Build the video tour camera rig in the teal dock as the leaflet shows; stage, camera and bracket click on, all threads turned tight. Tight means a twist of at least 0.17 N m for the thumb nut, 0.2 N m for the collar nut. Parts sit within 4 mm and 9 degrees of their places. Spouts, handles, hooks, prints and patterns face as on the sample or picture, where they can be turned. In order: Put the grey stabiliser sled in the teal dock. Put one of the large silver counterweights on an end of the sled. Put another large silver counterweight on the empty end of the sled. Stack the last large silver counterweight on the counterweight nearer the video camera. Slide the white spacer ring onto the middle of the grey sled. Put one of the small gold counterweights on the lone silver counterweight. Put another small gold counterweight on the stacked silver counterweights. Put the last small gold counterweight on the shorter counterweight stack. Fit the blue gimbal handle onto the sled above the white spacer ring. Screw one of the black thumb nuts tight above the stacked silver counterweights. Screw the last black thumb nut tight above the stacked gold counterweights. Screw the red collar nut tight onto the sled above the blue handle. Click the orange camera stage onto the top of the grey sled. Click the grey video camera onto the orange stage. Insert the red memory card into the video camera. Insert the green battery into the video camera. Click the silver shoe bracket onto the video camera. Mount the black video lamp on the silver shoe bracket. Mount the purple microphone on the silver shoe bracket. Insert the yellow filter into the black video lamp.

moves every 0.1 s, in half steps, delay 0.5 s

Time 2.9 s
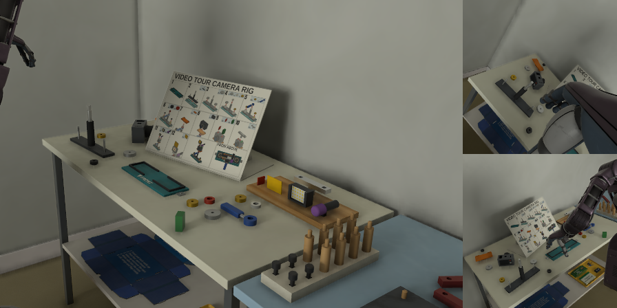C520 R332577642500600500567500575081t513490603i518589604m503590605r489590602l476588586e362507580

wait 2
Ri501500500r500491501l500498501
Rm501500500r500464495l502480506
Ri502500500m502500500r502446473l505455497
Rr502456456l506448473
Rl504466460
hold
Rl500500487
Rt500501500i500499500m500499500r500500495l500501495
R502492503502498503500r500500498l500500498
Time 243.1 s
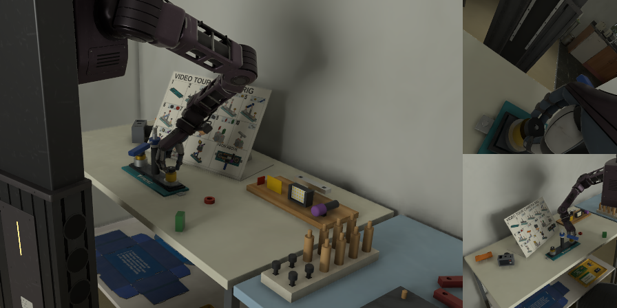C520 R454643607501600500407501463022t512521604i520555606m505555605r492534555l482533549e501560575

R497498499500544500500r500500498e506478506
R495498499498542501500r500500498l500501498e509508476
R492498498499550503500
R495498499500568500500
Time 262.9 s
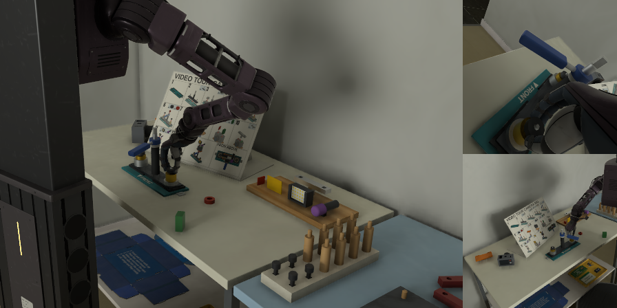C520 R454643607500600499431500573021t511522604i520554605m505555605r492534549l482533545e509569546

R501500502499424498500l500500502
R504500502500418500500r499501503l500500502
R502500503500414500500r499500503l500499503
R496498500501408502500r500500502l500500501
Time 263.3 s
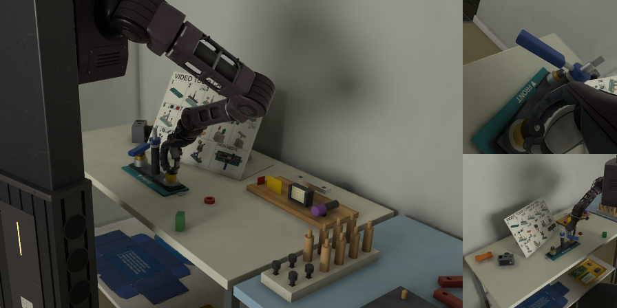C520 R454643607499600499431500573028t512518604i520558606m505558605r492533550l482534546e508571544

R495498499501404502500r500500501l500500501
R496498500500400500500l501500501
R498500501500400500500
R498500501499408498500e451496567
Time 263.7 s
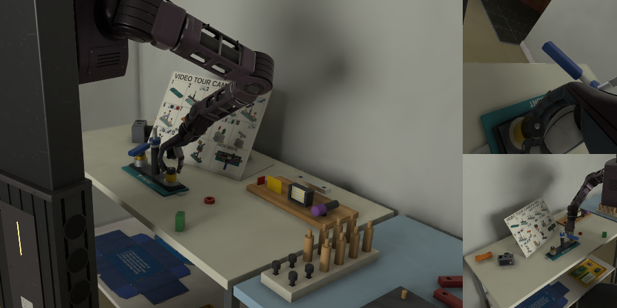C520 R454644607501600499405501531033t512517604i521562606m505561605r492534554l482533548e510561558

R498498501499422498500t500505500i499494500m500495500
R498498501499438498500
R497500499500462500500t500505500i500494500
R497500499500488500500t500504500i500496500m500496500
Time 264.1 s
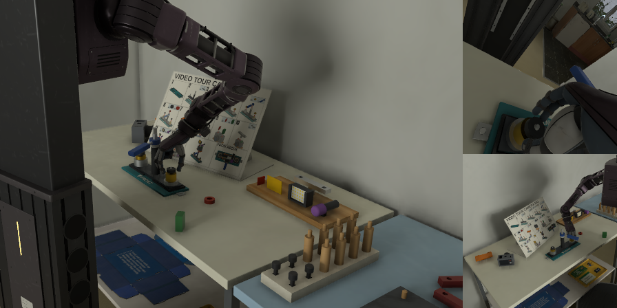C520 R454643607500600500406500466033t512517604i521562606m505562605r492534555l482533550e503564568

R499500498502518499500t500503499i500497499m500499500
R499500498502556499500t500508498i499495498m500498499r500500498l500500498e533500466
R499500498500590500500t501511497i499494498m500496498
R498500501500612500500t502512497r500500497e557500428
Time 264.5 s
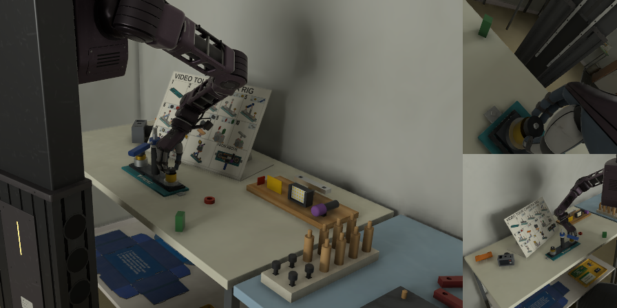C520 R454643607500600500433500425025t513520605i520558606m505557605r492534555l482533550e495563579

R497500499500620500500t503512497i499494499l501500498
R497500499500616500500t503513496i499493498m500495498r500500498
R499500498500608500500r500500498l501500498e538482447
R497500499500598500500t503514496i499491497m500494498r500500498l500500498e527492451
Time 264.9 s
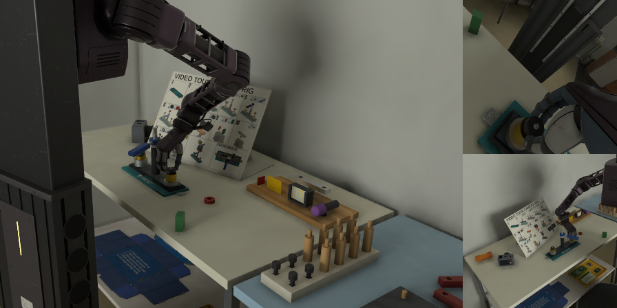C520 R454643607501600501420501440022t512521604i520556605m505556605r492534554l482533549e497563577

R495498499501588502500i499491498r500500498e510532424
R495498499501576502500
R497498499503560501500i498493498r500500498l500501498
R497498499502540499500
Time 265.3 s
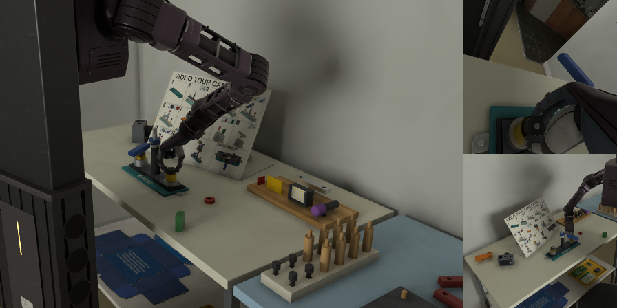C520 R454644607501600499401501515021t512522604i520556605m505556604r492534552l483533547e507563563

hold
hold
Rt504515496i499492498r500501499l500501499
hold
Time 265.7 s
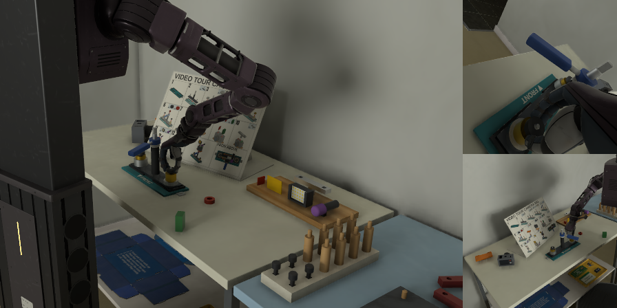C520 R454644607500600499425501566021t511522604i521555605m505555605r492533550l482533545e509567550

R497498499500502500500t503512497i499494498m500495498
Rt501504499i499498499m500498499
R497498499500504500500t500499500i500501500m500501500r500499501l500499501
R497500499499498498500t500497500i500503500m500503500
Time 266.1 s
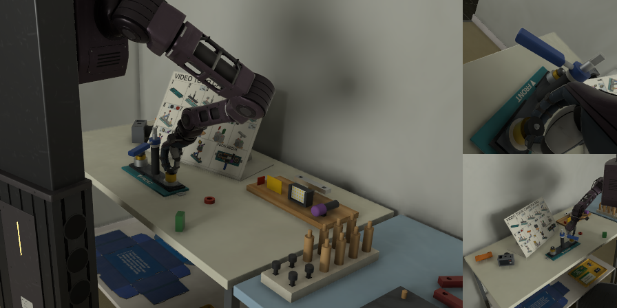C520 R454643607500600499433500575021t512522604i520555605m505555605r492533548l482534543e508572544

R497500499499488498500t500496500i500504500m500504500
R496500500500460500500
R497500499500434500500t500498500i500503500r500500501e515442580
R502500503502420499500t501499500m500501500r500500502l500500502
R504500502499414498500m500501500r500501504l500499503
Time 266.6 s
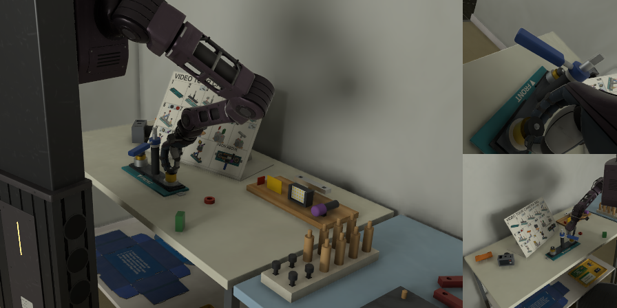C520 R454643607499600499434500576023t511521604i520556605m505556605r492534548l482535543e508572543

R499498503500410500500r500500503
R496496500498402501500l501498503
R496498500501400502500m500501500r500500502l501499502
R497498499500404500500
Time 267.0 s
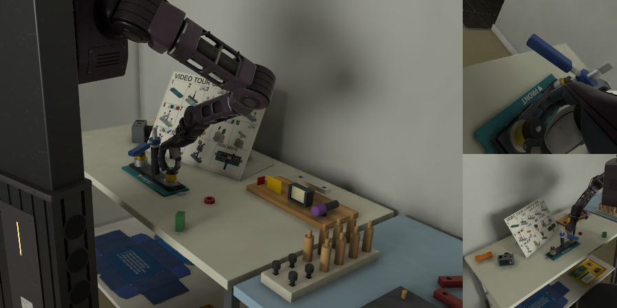C520 R453644606500600499419500558030t511518604i520560605m505560605r492533549l482534544e510566551

R498500501500418500500t500504500i500495500m500496500r499500503l500501502
R498500501500438500500e467496546
R497500499500462500500i500495500
R497498499499490498500t500503500i500496500m500496500
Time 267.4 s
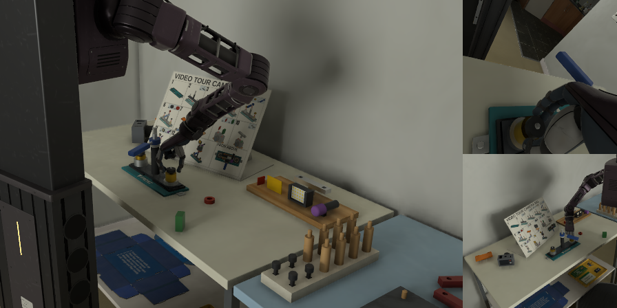C520 R454644607501600500400501501031t512517604i520561605m505561605r492533552l482533547e506563563

R497500499499522498500i500498500m500499500
R500500500500560500500t501508498i499496499m500497499r500500498l500500498
R500500500502590499500t501512497i499495498m500496498l501500498e546500437
R499500498502610499500t502512497i499494498r500500497
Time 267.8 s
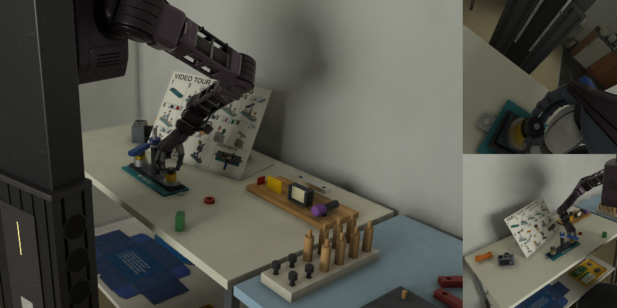C520 R454644607500600500415500447026t512520604i520558605m505559605r491533555l482533549e499564574

R499500498500614500500t502512497i499493498m500495498l501500498e547486434
R499500498500604500500t503513497i499492498m500494498r500500498
R496498498501594502500r500500498l500500498e522506440
R492498498501590502500r500500498l500500498e501556404
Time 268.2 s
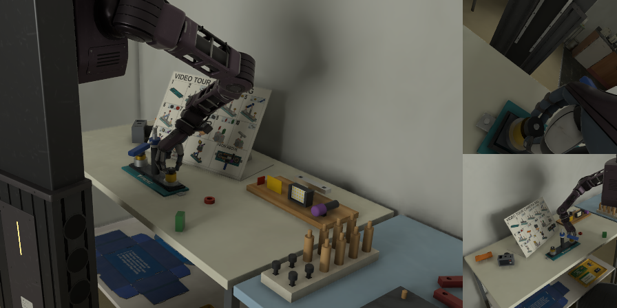C520 R454644607500600500410500457023t512521604i520556606m505556605r491533555l482533549e500564572

R493498500501594502500e477592376
R496498500502600499500r500500498l500501498
R496498500502610499500
R497498499502618499500
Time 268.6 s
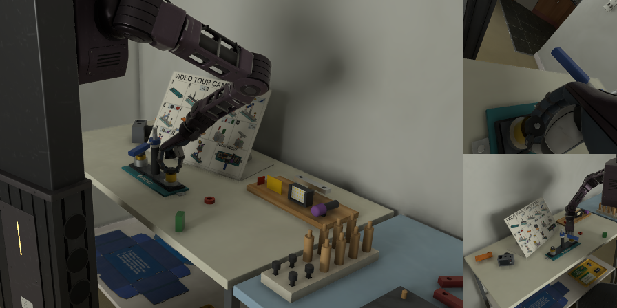C520 R454644607502600499404502528021t511522604i520556605m505556604r491533552l482533547e509562560

R497498499502616499500t505515496r500501498l500501499
R497498499502604499500
R497498499502578499500
R497498499502552499500
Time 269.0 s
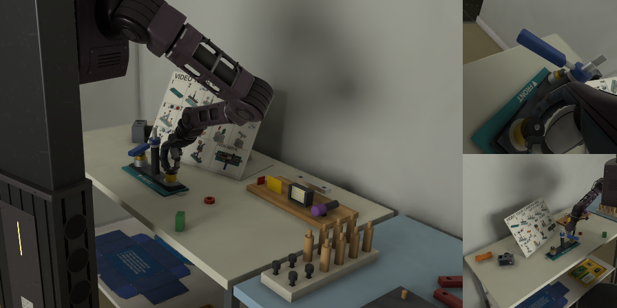C520 R454644607500600498438501578021t511521604i520555605m505555604r492533550l482533545e506575540

R497498499501528497500
R496498500t504513497i499492498r500501499
hold
hold
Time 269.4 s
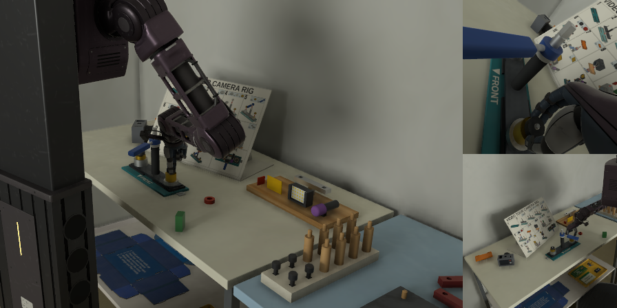C520 R454644607499600499508501600021t511522604i520556605m505556605r492534548l482535543e488592526

R496498500500500500500t502509498i499494499m500496499r500501500
R497498502500502500500t500503500i500498500m500499500r500500501
R497498502500496500500t500499500i500501500m500501500r500499500
R496500500500486500500t500497500i500503500m500503500r500499500
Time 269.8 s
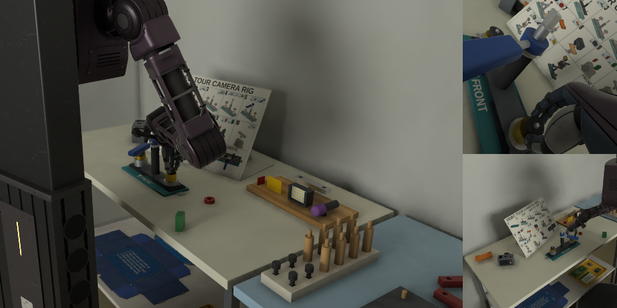C520 R454644607500600500532500595021t512523604i520556605m505556605r492534548l482535543e480596525

R497500499500454500500t501496500i500504500m500504500e552472509
R498500501500424500500
R500500500500400500500t500498500
R500502500498388501500r500500502l500500501
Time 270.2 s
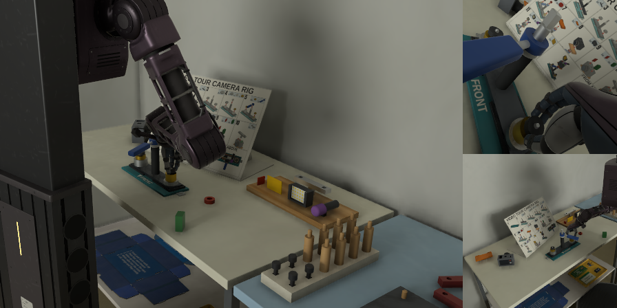C520 R454644607499600500533500594022t512522604i520557606m505556605r492535547l482535543e480596525

R500500500498384501500r500499505l501498503
R501500502498388501500m500501500r500500504l501498505
R503498501500394500500r500500503l500499502
R507498503500402500500t500505500i500493499m500495500r500500504l500500504
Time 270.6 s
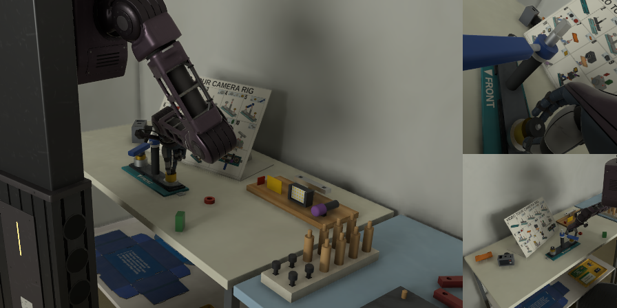C520 R453643607500600500506500600030t513518604i520560606m505560605r492534547l482535543e488592526

R504498502500422500500m500495500
R499498503500446500500t500505500m500495500
R497498499t500501500i499499500m500499500
R497498499498500501500t500507498i499497499m500498499l500500499e500494504
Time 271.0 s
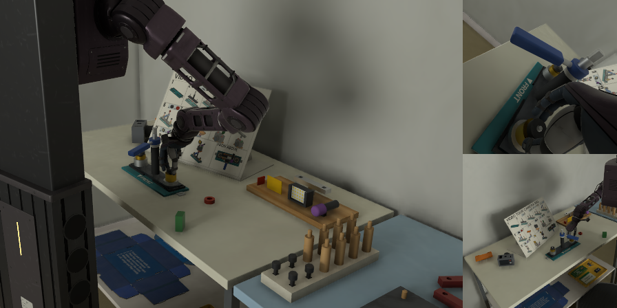C520 R453644606500600499435501576031t512518604i520561606m505561605r492533551l482533546e505576540

R499500498498528501500t501513497i499494499m500495498r500500498l500500498
R498500501500548500500t501515496i499492498m500494497l501500498
R497498499500558500500r500500497l501500498
R496498500500558500500t501515496i499492498m499492498l501500498
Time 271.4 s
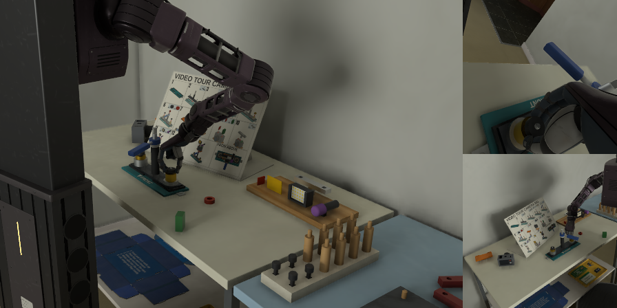C520 R454644607501600500405501532024t513520605i521556605m505557605r492533555l482533550e508565556

R497498499500552500500r500500498
R498498501502544499500t503515496r500500498l500500498
R498498501502528499500
Rr500500498l500500498
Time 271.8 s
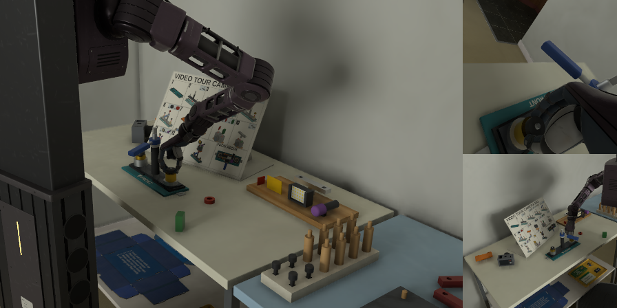C520 R454644607501600499410501544022t512522604i520556605m505557605r492533554l482533548e509565554

hold
Rm500493497r500501498l500501498
hold
R498500501500510500500t502518494i498491497m500491496
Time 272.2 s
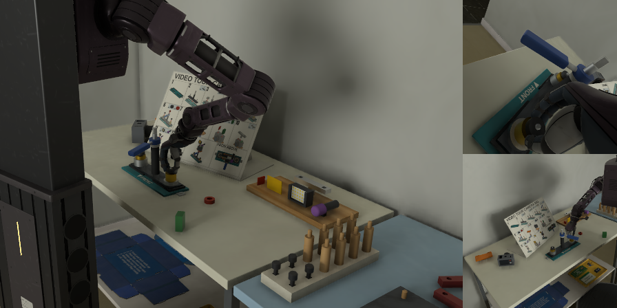C520 R454644607500600499431501573021t511522604i520555605m505556605r492533551l483533546e508571544

R497500499500532500500t502519494r499501499l500501499
R497498499500552500500t502520493i498490497m500490496
R497498499500560500500t502520494
R500498500500552500500i499490497r500501499
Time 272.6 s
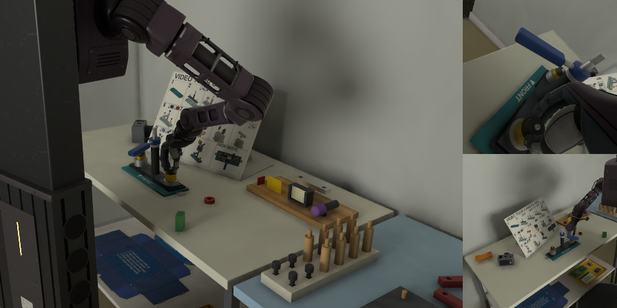C520 R454644607500600500435500576021t512522604i520555605m505556605r492533549l482533544e507573542

R500498500500530500500
hold
hold
hold
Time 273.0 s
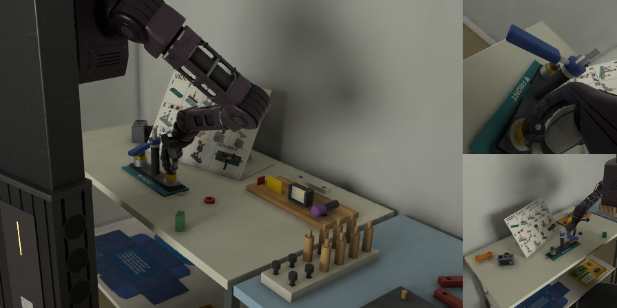C520 R454644607500600499450501587021t512522604i520555605m505556605r491535548l482535543e504578537

hold
R498498501500524500500
R498498501500546500500t503519494r500501500
R496498500502560499500
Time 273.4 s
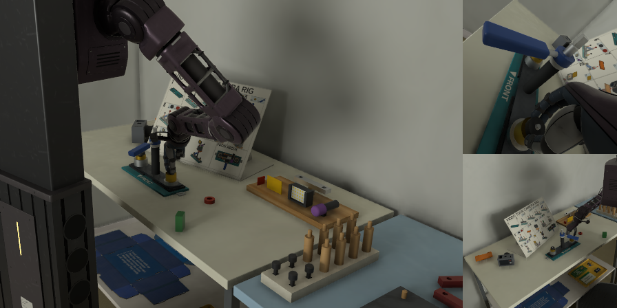C520 R454644607499600499472501596021t512522604i520555605m505556605r492535547l482535543e499583532

R497498499501558497500e449540482
R497498499500540500500
R498498501500518500500
hold
hold
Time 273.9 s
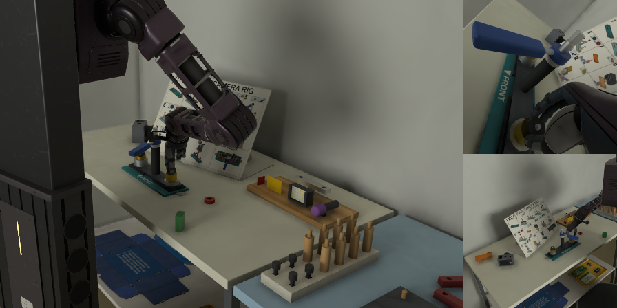C520 R454644607499600499485501599021t512522604i520555605m505556605r492536547l482535543e495586530

R498498501499502498500t502514496i499493498m500493497
Rt501505499i500498499m500498499
R498498501500496500500t500499500i500501500m500501500
R498498501500486500500t500497500i500503500m500503500
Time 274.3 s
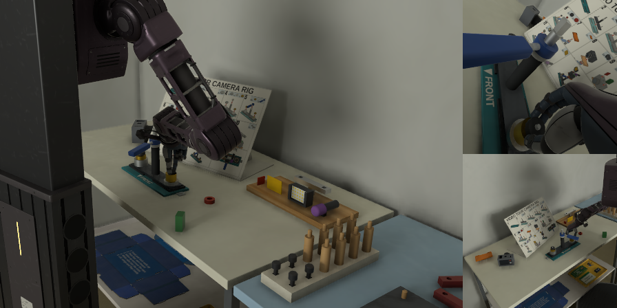C520 R454644607499600500513500599021t512522604i520555605m505556605r492536547l482535543e488592527

R498500501500460500500t500495500i500505500m500505500
R498500501500432500500t501496500i500506500m500505500r500498502l500500502
R498500501500412500500t501498500i500504500m500503500r500499503l500499502
R498500501500402500500r500498506l501498505e580418567
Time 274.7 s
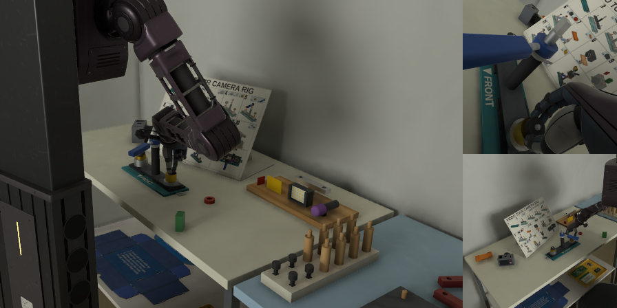C520 R454644607500600499514501599021t512522604i520555605m506556605r492536547l482535543e488592527

R500500500498398501500l500499503
R502500499498396501500r500500502
R503498501498404501500r500500502l500500501e536406614
R507498503500412500500l500500501
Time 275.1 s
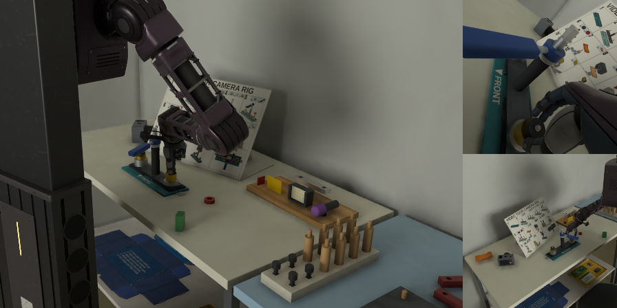C520 R454644607500600499490501599031t512517605i520560605m505561605r492536548l482535543e494588529

R502498503500414500500
R498498501498414501500t500501500i500499500m500499500r500500502l501500502
R495498499499424503500t500505500i500495500m500495500
R495498499499442503500
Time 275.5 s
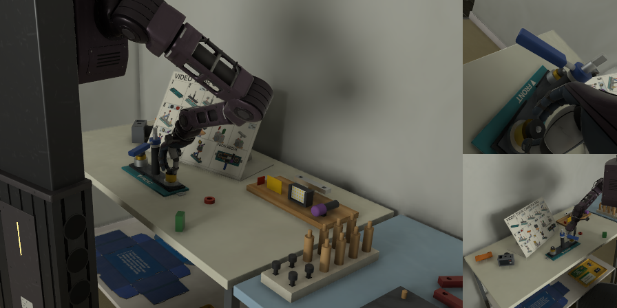C520 R453644606500600499429501570033t513517605i520562605m505562605r492534553l482533547e508571546

R497500499500468500500t500505500i500495500m500495500l500500501
R498500501500494500500t500502500i499500500m500499500
R498500501500518500500t500507498i499498499m500498499r500500499l500500499
R497500499500534500500t501513497i499495499m500496498r500500497l500500498
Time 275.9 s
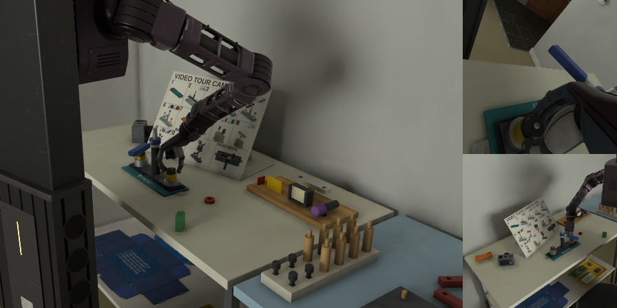C520 R454644607501600500402501519032t513517605i520562605m505562605r492534555l482533548e508562561

R497500499499544498500t501516495i499493498m500494497
R496498500500548500500t502516495l501500498e516488481
R496498500502546499500t503516495i499493498m499494498r500500498l501500498
R497498499502542499500t503517495m499494498r500500498
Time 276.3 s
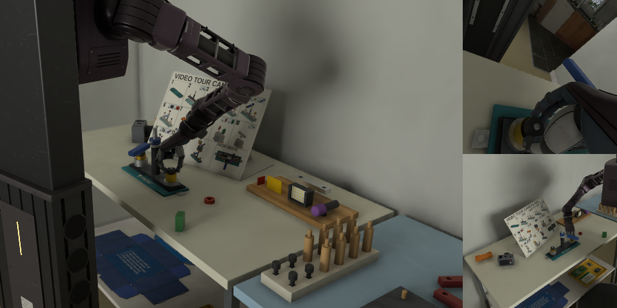C520 R454644607500600500400500493024t513520605i520557605m505557605r492534556l482533550e505564564

R497498499500530500500r500500498l500500498
Rr500500498l500500498
Rr500500498
hold
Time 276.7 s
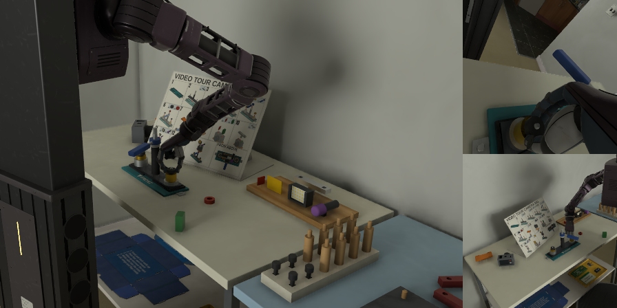C520 R454644607500600499402500520021t512522604i520556605m506556604r492534553l482533548e508563560

Rr500500498l500501498
R496498500500506500500
R497498499500526500500
R495498499500546500500
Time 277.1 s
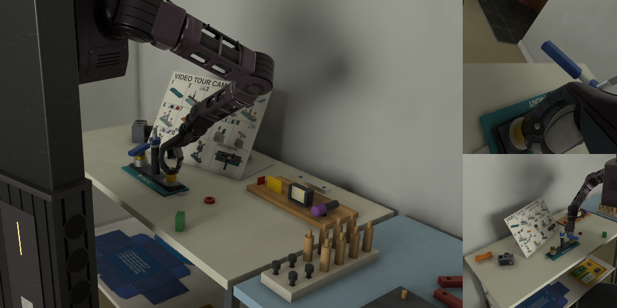C520 R454644607500600499408500540021t512522604i520556605m505556604r492534551l482533545e510561558

R495498499500558500500t504517495i499492498r499501499l500501500
R496498500500556500500
R500498500502538499500
Rt505519494i499491498m500491497r500501499
hold
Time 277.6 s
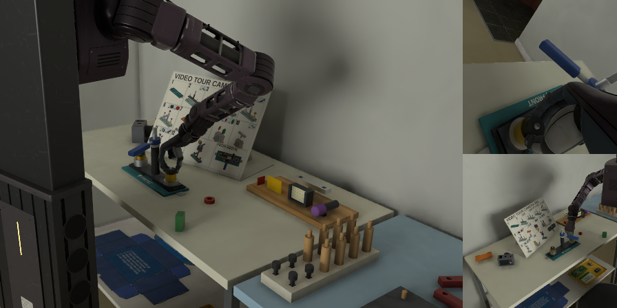C520 R454644607500600499411500546021t512522604i520556605m505556604r492534548l482534543e510561557

hold
R497498499500504500500
R497500499500522500500
R497500499499544498500
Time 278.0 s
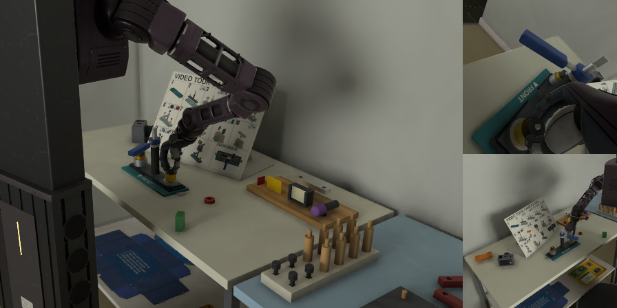C520 R454644607500600499431500573021t512523604i520556605m505557605r491535548l482535543e509569546

R497498499499558498500
R497498499500560500500
R497498499500540500500
R497498499500518500500
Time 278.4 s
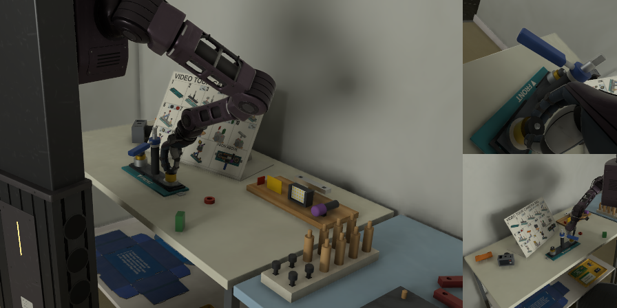C520 R454644607500600500433500574021t513523604i520556605m505556605r492535547l482535543e509570545

hold
hold
Rt505514497i499493498m500493498r500501500
Rt502505499i499498499m500497499r500501500
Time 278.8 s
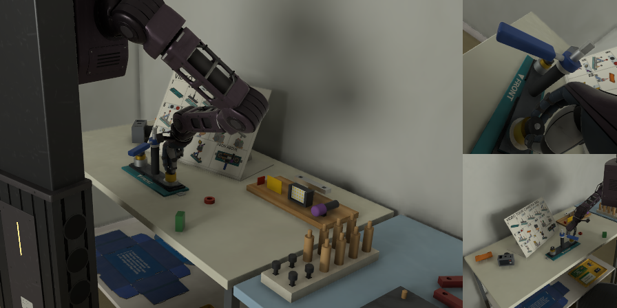C520 R454644607500600499461501592021t512523604i520555605m505556605r492535547l482535543e503579536

Rt500499500i500501500m500501500r500499500
Rt500497500i500503500m500503500r500499500
Rt500495500i500505500m500505500
R500500500t501488500i500512500m500511500r500500503l500499501
Rt501491500i500510500m500508500r500499503l500498504
Ri500506500r500499506l500499504
Rl500499502
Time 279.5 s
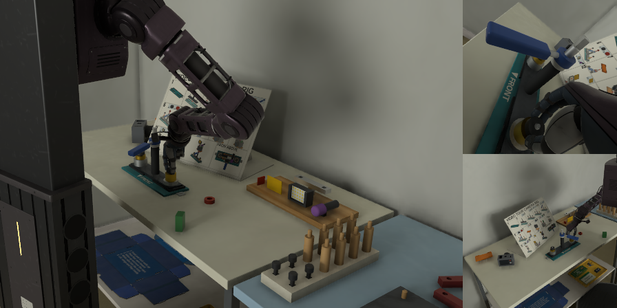C520 R454644607499600499468501595023t511522604i520556605m505558605r492536547l482535543e501581534

Rt501500500l500500501
Rr500500502l500500501
Rr500500502l500500502
R498496501
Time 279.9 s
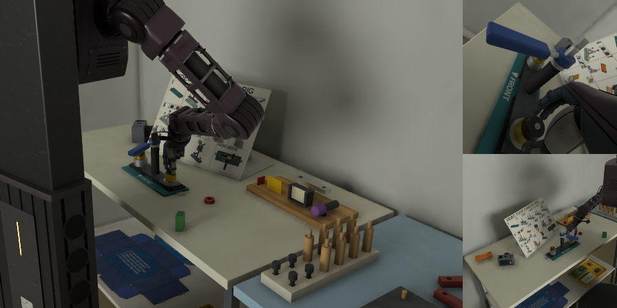C520 R454644607500600499468501595042t512512604i520566605m505567606r492535549l482534544e501581534

R498488501l501499502
R498478501
R498474501
R498474501
R498482501
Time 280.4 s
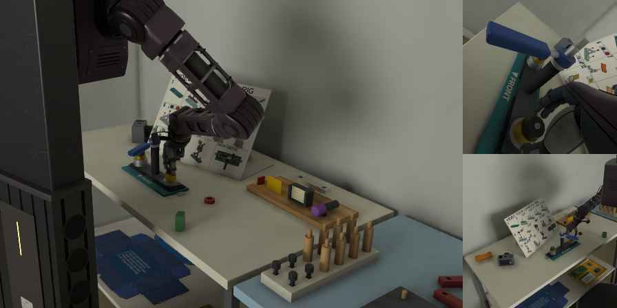C520 R454644607500600499468501595044t513511604i520567605m505568605r492534555l482533548e501581534

hold
hold
hold
Rt500499500i499501500m500499500
